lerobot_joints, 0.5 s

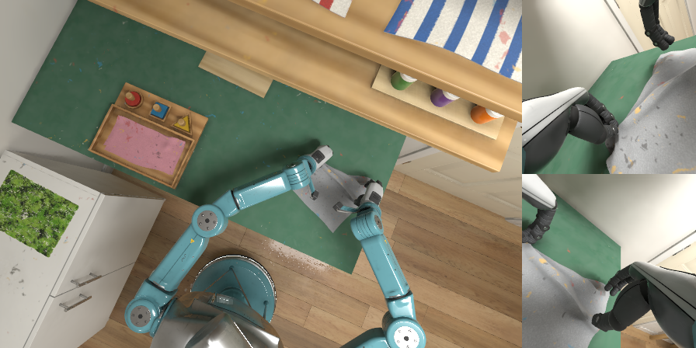R joints 123 37 -105 85 67 -69 69, 699 -231 896, 3 -1 -100, 97 -25 3, 48, tips 15 15 125, 21 78 126, 5 78 125. L joints 107 -5 -87 39 68 -51 28, 758 -52 870, 13 -5 -99, -91 38 -14, 0, tips 15 -43 123, 21 -51 125, 4 -52 126. Torso joints 142. Base. Camera 514 69 1932, 10 4 -99, 41 -91 0
{"right_j1.pos": 123.2, "right_j2.pos": 36.8, "right_j3.pos": -105.2, "right_j4.pos": 85.1, "right_j5.pos": 67.3, "right_j6.pos": -68.7, "right_j7.pos": 69.2, "right_grip.pos": 50, "right_thumb_x.pos": 14.8, "right_thumb_y.pos": 15.3, "right_thumb_z.pos": 124.5, "right_index_x.pos": 21.0, "right_index_y.pos": 78.1, "right_index_z.pos": 125.6, "right_middle_x.pos": 4.5, "right_middle_y.pos": 78.1, "right_middle_z.pos": 125.5, "left_j1.pos": 107.2, "left_j2.pos": -5.3, "left_j3.pos": -86.6, "left_j4.pos": 38.7, "left_j5.pos": 67.8, "left_j6.pos": -50.8, "left_j7.pos": 28.2, "left_grip.pos": 0, "left_thumb_x.pos": 15.1, "left_thumb_y.pos": -42.7, "left_thumb_z.pos": 122.9, "left_index_x.pos": 20.5, "left_index_y.pos": -50.5, "left_index_z.pos": 124.8, "left_middle_x.pos": 4.0, "left_middle_y.pos": -52.1, "left_middle_z.pos": 125.9, "t1.pos": 141.6, "forward.pos": 0.0, "left.pos": 0.0, "turn_left.pos": 0.0}

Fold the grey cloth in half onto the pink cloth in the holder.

{"right_j1.pos": 126.2, "right_j2.pos": 35.4, "right_j3.pos": -107.2, "right_j4.pos": 91.7, "right_j5.pos": 65.3, "right_j6.pos": -76.1, "right_j7.pos": 83.1, "right_grip.pos": 50, "right_thumb_x.pos": 14.8, "right_thumb_y.pos": 15.4, "right_thumb_z.pos": 124.6, "right_index_x.pos": 21.0, "right_index_y.pos": 78.3, "right_index_z.pos": 125.6, "right_middle_x.pos": 4.3, "right_middle_y.pos": 78.4, "right_middle_z.pos": 125.5, "left_j1.pos": 107.1, "left_j2.pos": -5.3, "left_j3.pos": -86.6, "left_j4.pos": 38.6, "left_j5.pos": 67.8, "left_j6.pos": -50.8, "left_j7.pos": 28.0, "left_grip.pos": 0, "left_thumb_x.pos": 17.4, "left_thumb_y.pos": -55.9, "left_thumb_z.pos": 117.7, "left_index_x.pos": 19.8, "left_index_y.pos": -40.1, "left_index_z.pos": 120.2, "left_middle_x.pos": 4.6, "left_middle_y.pos": -45.8, "left_middle_z.pos": 122.6, "t1.pos": 141.8, "forward.pos": 0.1, "left.pos": 0.3, "turn_left.pos": 0.0}
